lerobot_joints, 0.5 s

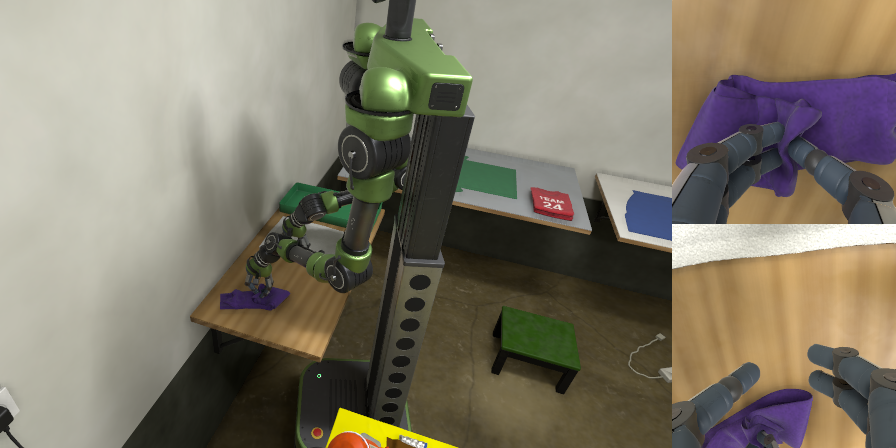R joints -20 -36 117 -32 -52 -126, 279 -198 916, 0 0 -100, -94 34 0, 38, tips 0 -28 146, 12 27 147, -12 27 146. L joints -49 0 77 -35 -51 -120, 388 -56 841, 0 0 -100, 100 -9 0, 1, tips 0 11 146, 12 -7 147, -12 -7 147. Torso joints 815. Base. Camera 191 1087 1959, -4 -82 -57, -100 0 7
{"right_j1.pos": -20.4, "right_j2.pos": -36.2, "right_j3.pos": 116.8, "right_j4.pos": -31.9, "right_j5.pos": -52.5, "right_j6.pos": -126.4, "right_grip.pos": 30, "right_thumb_x.pos": 0.0, "right_thumb_y.pos": -28.0, "right_thumb_z.pos": 145.6, "right_index_x.pos": 11.5, "right_index_y.pos": 27.1, "right_index_z.pos": 146.9, "right_middle_x.pos": -11.5, "right_middle_y.pos": 26.9, "right_middle_z.pos": 146.4, "left_j1.pos": -48.7, "left_j2.pos": -0.3, "left_j3.pos": 76.7, "left_j4.pos": -35.0, "left_j5.pos": -50.7, "left_j6.pos": -120.3, "left_grip.pos": 1, "left_thumb_x.pos": 0.0, "left_thumb_y.pos": 11.3, "left_thumb_z.pos": 145.7, "left_index_x.pos": 11.5, "left_index_y.pos": -7.3, "left_index_z.pos": 147.3, "left_middle_x.pos": -11.5, "left_middle_y.pos": -7.1, "left_middle_z.pos": 146.9, "t1.pos": 815.3, "forward.pos": 0.0, "left.pos": 0.0, "turn_left.pos": 0.0}

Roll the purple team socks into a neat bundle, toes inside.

{"right_j1.pos": -20.4, "right_j2.pos": -36.2, "right_j3.pos": 116.8, "right_j4.pos": -31.9, "right_j5.pos": -52.5, "right_j6.pos": -126.5, "right_grip.pos": 30, "right_thumb_x.pos": 0.0, "right_thumb_y.pos": -28.1, "right_thumb_z.pos": 145.6, "right_index_x.pos": 11.5, "right_index_y.pos": 27.3, "right_index_z.pos": 146.9, "right_middle_x.pos": -11.5, "right_middle_y.pos": 27.6, "right_middle_z.pos": 147.0, "left_j1.pos": -48.5, "left_j2.pos": 0.3, "left_j3.pos": 74.8, "left_j4.pos": -35.9, "left_j5.pos": -49.5, "left_j6.pos": -119.1, "left_grip.pos": 0, "left_thumb_x.pos": 0.0, "left_thumb_y.pos": 3.2, "left_thumb_z.pos": 142.0, "left_index_x.pos": 11.5, "left_index_y.pos": -1.6, "left_index_z.pos": 144.1, "left_middle_x.pos": -11.5, "left_middle_y.pos": -1.5, "left_middle_z.pos": 144.4, "t1.pos": 815.2, "forward.pos": -0.1, "left.pos": 0.0, "turn_left.pos": 0.0}
